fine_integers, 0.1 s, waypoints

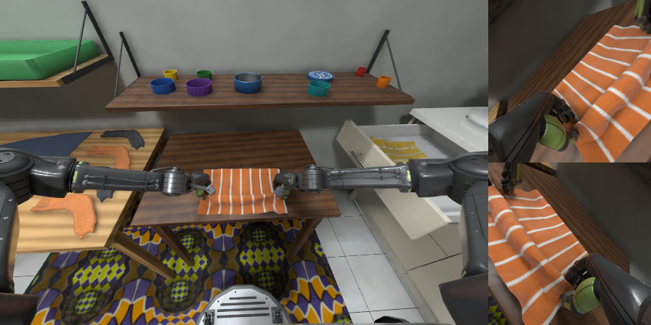R 481 -163 771, -1 0 -100, 93 36 -1, 28, tips 15 25 125, 21 69 126, 4 68 126, -13 68 122, -28 69 109. L 487 143 775, -1 0 -100, -96 27 1, 21, tips 15 -29 124, 21 -65 126, 4 -65 125, -12 -64 121, -27 -66 110. Base. Head -2 45. Camera 104 -3 1335, 70 -2 -71, -3 -100 0
48113,-16325,77083,-17759,-25834,143,2799,1496,2549,12454,2094,6895,12575,384,6803,12556,-1291,6779,12180,-2770,6897,10932,48700,14291,77456,18988,-24917,-43,2075,1499,-2903,12449,2072,-6506,12560,421,-6450,12533,-1219,-6397,12117,-2739,-6633,10964,0,0,0,-339,7864

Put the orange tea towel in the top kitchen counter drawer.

47913,-16318,77083,-17810,-25913,68,2640,1513,2511,12461,2140,6783,12578,387,6789,12564,-1286,6791,12173,-2762,6951,10927,48500,14298,77256,18999,-24957,189,2115,1502,-2902,12452,2072,-6406,12560,432,-6465,12540,-1219,-6491,12109,-2751,-6659,10984,-65,0,0,-344,7823
